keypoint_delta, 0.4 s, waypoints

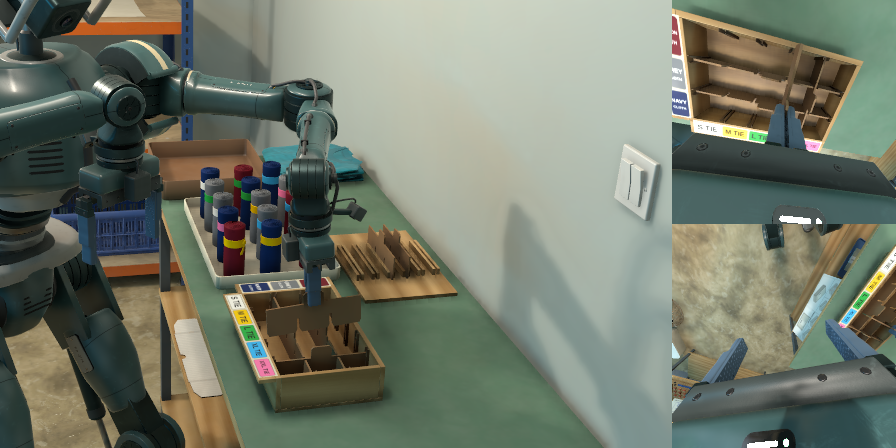R -269 630 1341, 0 100 0, 59 0 81, 110. L 9 783 1495, 8 100 2, 29 0 -96, 2. Base. Camera 921, 2 40 92, 100 -6 0

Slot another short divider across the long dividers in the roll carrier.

R500500500 L499519500494501503496501494 B500500500
